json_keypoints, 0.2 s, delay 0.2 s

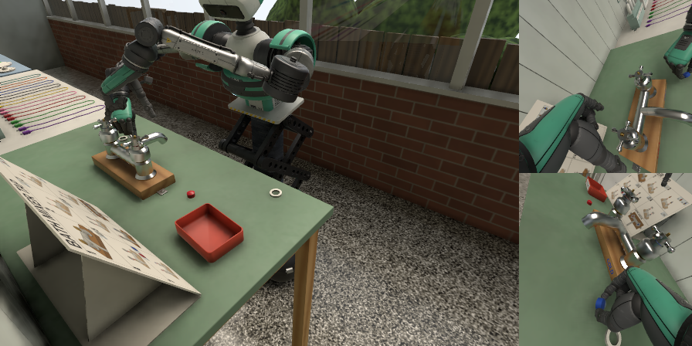R 506 -175 875, -3 1 -100, 64 77 -1, 9, tips 15 29 124, 15 61 126, 6 45 63, -10 42 56, -22 42 51. L 617 90 1067, 0 0 -100, -71 70 0, 70, tips 16 12 123, 15 -102 125, 6 -43 74, -10 -40 66, -21 -39 60. Base. Camera 943 839 1380, -61 -56 -56, -66 75 -4
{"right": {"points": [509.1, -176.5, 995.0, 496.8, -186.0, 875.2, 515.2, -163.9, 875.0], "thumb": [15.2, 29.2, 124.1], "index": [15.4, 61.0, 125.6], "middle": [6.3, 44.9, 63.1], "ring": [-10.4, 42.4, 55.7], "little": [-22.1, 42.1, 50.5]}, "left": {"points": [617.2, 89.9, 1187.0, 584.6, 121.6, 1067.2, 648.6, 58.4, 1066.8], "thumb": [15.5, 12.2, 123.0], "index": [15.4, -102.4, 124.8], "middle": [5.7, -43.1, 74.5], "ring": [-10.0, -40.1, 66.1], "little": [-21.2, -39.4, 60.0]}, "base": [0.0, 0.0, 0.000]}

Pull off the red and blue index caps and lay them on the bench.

{"right": {"points": [480.3, -151.6, 989.2, 498.3, -180.8, 873.8, 511.2, -165.5, 873.7], "thumb": [16.1, 39.6, 121.3], "index": [17.0, 50.5, 122.5], "ring": [-10.6, 42.7, 55.5], "little": [-21.6, 42.1, 50.4]}, "left": {"points": [616.9, 90.1, 1187.3, 584.2, 121.9, 1067.5, 648.6, 58.3, 1067.1], "thumb": [15.5, 12.0, 123.1], "index": [15.6, -106.0, 123.2], "middle": [5.7, -43.7, 75.1], "ring": [-10.0, -40.2, 66.1], "little": [-20.9, -39.4, 59.8]}}
